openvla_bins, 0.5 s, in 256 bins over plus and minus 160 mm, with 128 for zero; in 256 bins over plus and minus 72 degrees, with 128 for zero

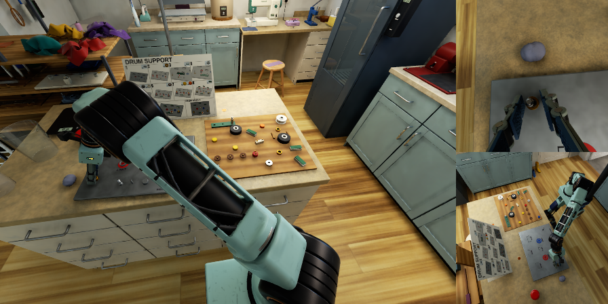R -507 88 687, -45 68 59, -26 -72 64, 31. Base. Camera 611, 0 -67 -74

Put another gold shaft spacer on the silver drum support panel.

140 111 113 128 127 129 67 128 128 128
